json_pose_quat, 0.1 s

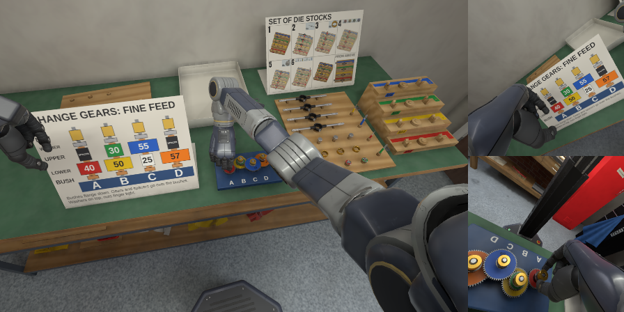R 507 -103 63, -1 -1 -100, -96 27 1, 7, tips 15 31 124, 15 63 126, 6 44 74, -10 40 66, -21 39 60. L 423 259 348, 0 0 -100, -100 0 0, 14, tips 15 -27 124, 15 -67 126, 7 -44 74, -10 -40 66, -21 -39 59. Base. Head -14 54. Camera 105 -16 683, 56 -14 -81, -25 -97 0
{"right": {"position": [0.507, -0.103, 0.063], "rotation": [0.004, 0.603, -0.798, 0.000], "gripper": 0.007, "thumb": [0.015, 0.031, 0.124], "index": [0.015, 0.063, 0.126], "middle": [0.006, 0.044, 0.074], "ring": [-0.010, 0.040, 0.066], "little": [-0.021, 0.039, 0.060]}, "left": {"position": [0.423, 0.259, 0.348], "rotation": [0.001, -0.708, 0.706, 0.002], "gripper": 0.014, "thumb": [0.015, -0.027, 0.124], "index": [0.015, -0.067, 0.126], "middle": [0.007, -0.044, 0.074], "ring": [-0.010, -0.040, 0.066], "little": [-0.021, -0.039, 0.059]}, "base": [0.000, 0.000, 0.000], "head": [-0.249, 0.950]}

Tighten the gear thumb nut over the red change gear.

{"right": {"rotation": [0.005, 0.591, -0.807, 0.000], "gripper": 0.000, "thumb": [0.016, 0.040, 0.121], "index": [0.018, 0.049, 0.122], "middle": [0.006, 0.044, 0.072], "ring": [-0.010, 0.040, 0.063], "little": [-0.021, 0.039, 0.057]}, "left": {"position": [0.422, 0.259, 0.348], "rotation": [0.002, -0.708, 0.706, 0.002], "index": [0.015, -0.067, 0.125], "middle": [0.006, -0.043, 0.074]}}
